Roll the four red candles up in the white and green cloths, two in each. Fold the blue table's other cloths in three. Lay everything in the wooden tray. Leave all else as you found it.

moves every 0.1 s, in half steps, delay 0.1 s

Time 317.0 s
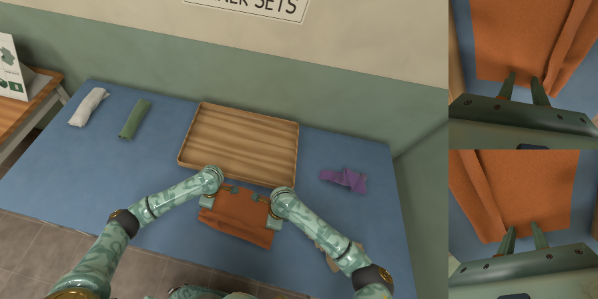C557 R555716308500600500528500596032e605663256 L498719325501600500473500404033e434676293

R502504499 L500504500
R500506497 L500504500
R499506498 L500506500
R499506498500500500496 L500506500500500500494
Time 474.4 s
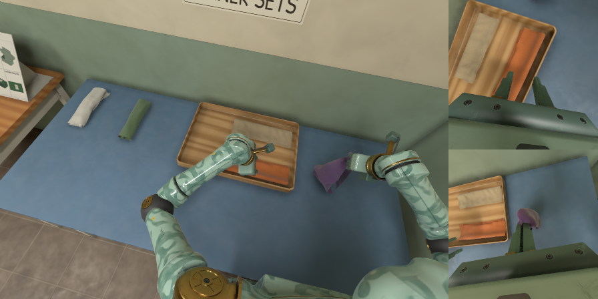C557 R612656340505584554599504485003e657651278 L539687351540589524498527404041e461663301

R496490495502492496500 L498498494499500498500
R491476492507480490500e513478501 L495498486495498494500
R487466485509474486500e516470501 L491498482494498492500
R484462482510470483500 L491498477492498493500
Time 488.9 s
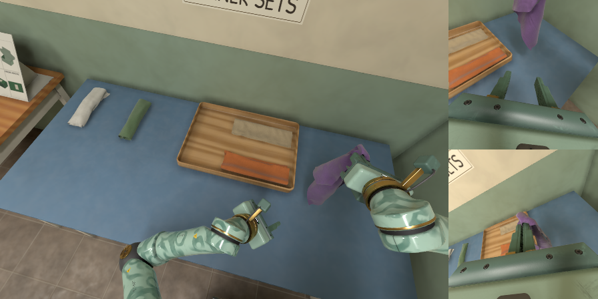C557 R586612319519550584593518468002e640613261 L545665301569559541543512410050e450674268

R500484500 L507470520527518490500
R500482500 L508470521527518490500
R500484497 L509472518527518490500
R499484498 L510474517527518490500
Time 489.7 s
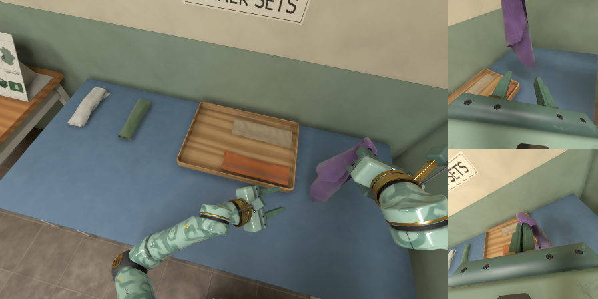C557 R586605320519550584593518468002e639608261 L550655309587532537521543412047e446675264

R500486497 L509482516527518490500
R499486498 L509484516527518490500
R499484498 L509486516527518490500
R499486498 L509490516529516489500
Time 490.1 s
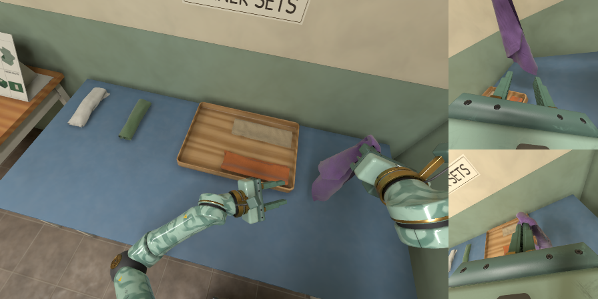C557 R586602319519550584593518468002e639606261 L552651313594518529513559420044e445674265

R500486500 L510492517529508486500
R500486500 L510492520529500481500e526532481
R500486497 L510490520527498480500e532536479
R500486497 L510492517527498480500
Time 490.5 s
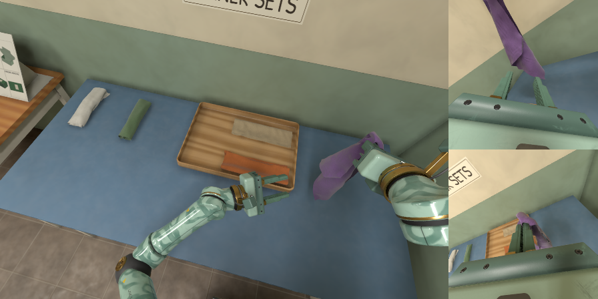C557 R586599320519550585593518468002e638604261 L554650317596500528519572433044e450679262

R500488500 L510492517527496480500
R500488500 L511492519527496480500
R500488497 L513492518527496480500
R500488497 L515490517529496479500
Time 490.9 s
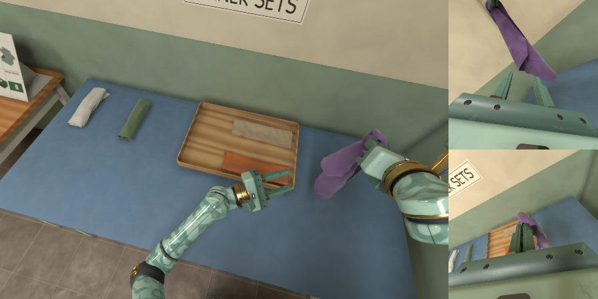C557 R586597320519550584593518468002e638603261 L557648321594480528532580449044e460687258

R502488499 L515492514529496479500
R500488500 L515492514527498480497
R499488498 L515494514527498480500
R499488498 L516492515529496481500
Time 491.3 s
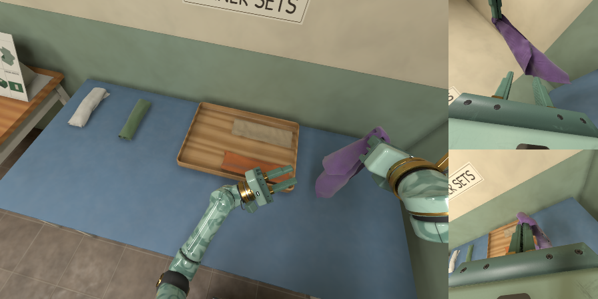C557 R586594320519550584593518468002e637601261 L560647324589460523546582466041e478693253

R499488498 L516492515527496480500
R499488498 L517492513527498480500
R499490498 L517494513527498480500
R500490500 L517494513527496480500e573480516
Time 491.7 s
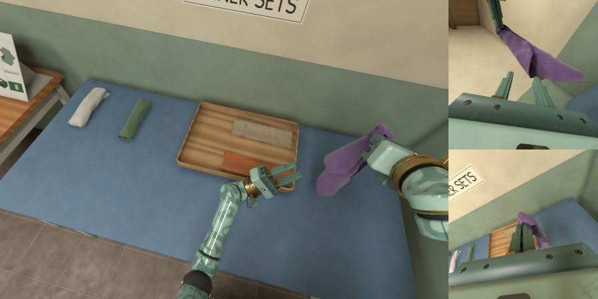C557 R586592320519550585593518468002e637600261 L563646327582445515557580481041e490692254

R502490499 L517494513527496480500e576472519
R500490497 L518494511526498481500e566468526
R499490498 L516494508521498485500e545470527
L512496506515498489500
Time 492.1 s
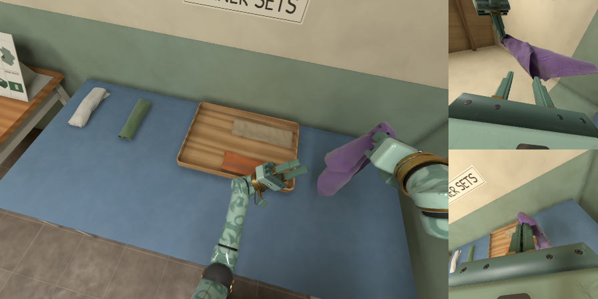C557 R586590320519550584593518468002e636598260 L568645330571430504570571499041e508685259

R499496498 L504498502508500494500
L502500499
hold
hold
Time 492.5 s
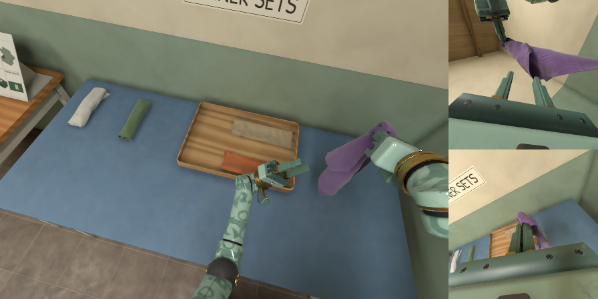C557 R586590320519550585593518468002e636598260 L568644330569428501572569502041e509683261

hold
L505498496
L512496496
L520494493
L524490492500500500497
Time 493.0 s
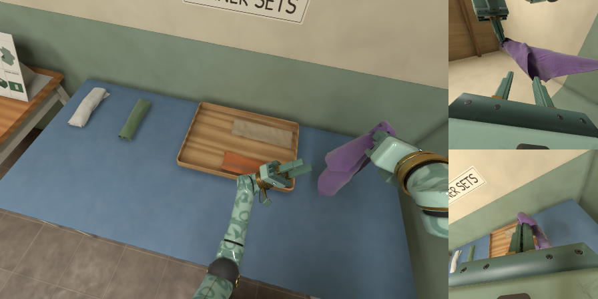C557 R586590320519550585593518468002e636598260 L571644330570428501572570501041e510683261

L524488492
L521488492
L518486491
L515484494
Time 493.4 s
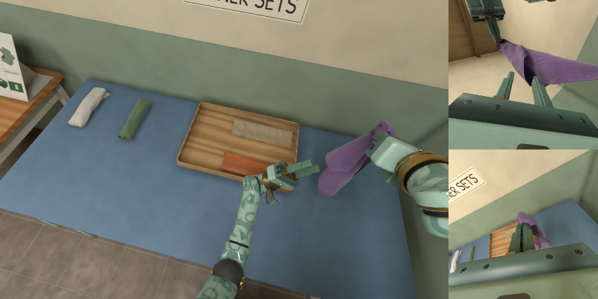C557 R586590320519550585593518468002e636598260 L576641328570428501572570501038e513682260

L512482493
L510482493500500500497
L508480494
L506476495500500500492
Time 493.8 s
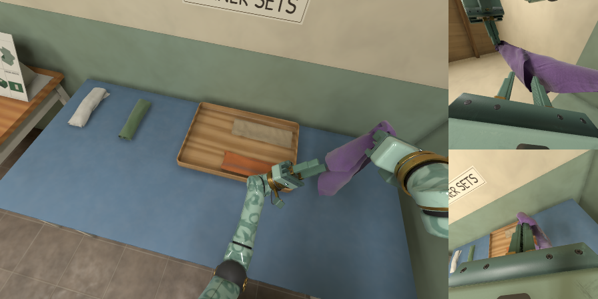C557 R586590320519550585593518468002e636598260 L578638327570428501572570501035e515682259

L505474496
L504474495500500500495
L502480496
L500486497
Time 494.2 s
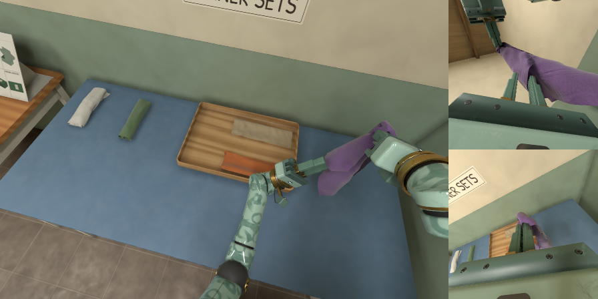C557 R586590320519550585593518468002e636598260 L579633326570428502572570501022e516681259

L500492497
hold
hold
hold
L498496497500500500497
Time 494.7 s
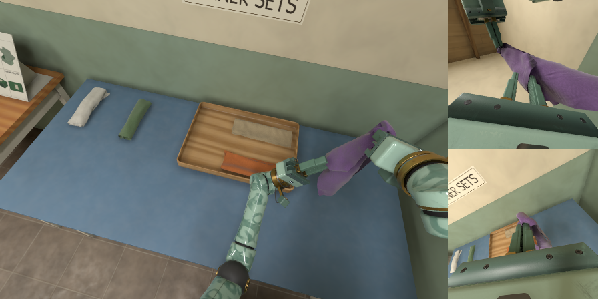C557 R586590320519550585593518468002e636598260 L579632326570428502572570501022e516681259

L497494492500500500494
L496492491e489508495
L495490486e486510495
L494490485502500499500e490510493
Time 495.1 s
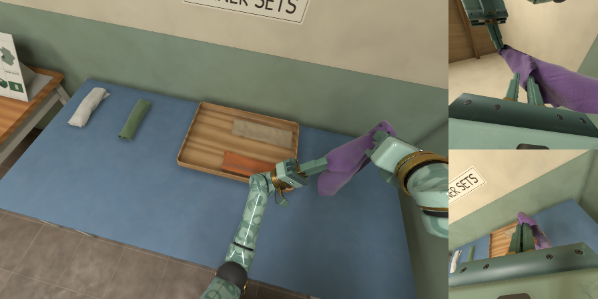C557 R586590320519550585593518468002e636598260 L578630324570428502572570501016e515683258

L495492484
L497494485
L497494485500500500497e491510492
L497494482e488510491
